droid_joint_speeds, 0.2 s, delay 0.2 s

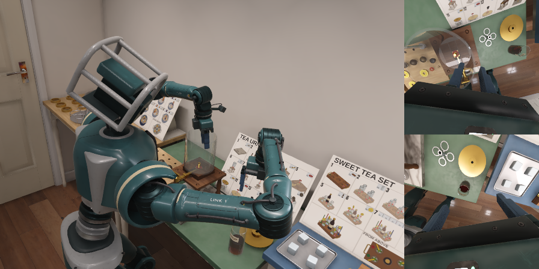R joints 105 52 -90 105 102 -98 12, 439 -233 285, 0 1 -100, 67 -74 0, 110. L joints 107 31 -83 109 -78 96 62, 407 73 326, 13 -6 -99, -30 -95 2, 35. Torso joints 357. Base. Camera -192 -808 907, 49 74 -45, 85 -52 7

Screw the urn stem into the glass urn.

[0.00, 0.00, 0.00, 0.00, 0.00, 0.00, 0.00, 0.00, 0.25, 0.12, 0.08, -0.28, 0.23, 0.29, -0.15, 0.69, 0.002, 0.000, 0.000, 0.00]
